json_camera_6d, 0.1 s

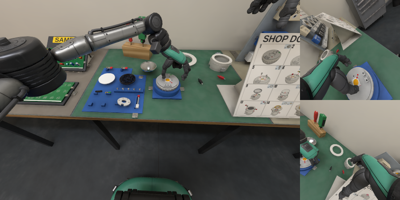R 294 -216 271, 1 62 79, 5 -79 61, 96, tips 15 -12 123, 21 106 124, 4 106 125, -13 107 122, -28 104 102. L 107 -107 486, 1 62 78, -100 -3 4, 72, tips 15 -3 124, 23 -90 125, 6 -91 125, -10 -40 66, -22 -39 60. Base. Head 3 37. Camera 1183, -1 -62 -78
{"right": {"position": [0.294, -0.216, 0.271], "rotation": [-0.999, -0.028, 0.041, 0.047, -0.788, 0.614], "gripper": 0.096, "thumb": [0.015, -0.012, 0.123], "index": [0.021, 0.106, 0.124], "middle": [0.004, 0.106, 0.125], "ring": [-0.013, 0.107, 0.122], "little": [-0.028, 0.104, 0.102]}, "left": {"position": [0.107, -0.107, 0.486], "rotation": [-0.047, 0.784, -0.619, -0.999, -0.029, 0.039], "gripper": 0.072, "thumb": [0.015, -0.003, 0.124], "index": [0.023, -0.090, 0.125], "middle": [0.006, -0.091, 0.125], "ring": [-0.010, -0.040, 0.066], "little": [-0.022, -0.039, 0.060]}, "base": [0.000, 0.000, 0.000], "head": [0.045, 0.652]}

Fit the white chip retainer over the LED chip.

{"right": {"position": [0.294, -0.216, 0.271], "rotation": [-0.999, -0.028, 0.041, 0.047, -0.788, 0.614], "gripper": 0.096, "thumb": [0.015, -0.012, 0.123], "index": [0.021, 0.106, 0.124], "middle": [0.004, 0.106, 0.125], "ring": [-0.013, 0.107, 0.122], "little": [-0.028, 0.104, 0.102]}, "left": {"position": [0.104, -0.108, 0.481], "rotation": [-0.055, 0.781, -0.622, -0.998, -0.036, 0.044], "gripper": 0.072, "thumb": [0.015, -0.004, 0.125], "index": [0.023, -0.090, 0.125], "middle": [0.006, -0.091, 0.125], "ring": [-0.010, -0.040, 0.067], "little": [-0.021, -0.039, 0.060]}, "base": [0.000, 0.000, 0.000], "head": [0.046, 0.650]}
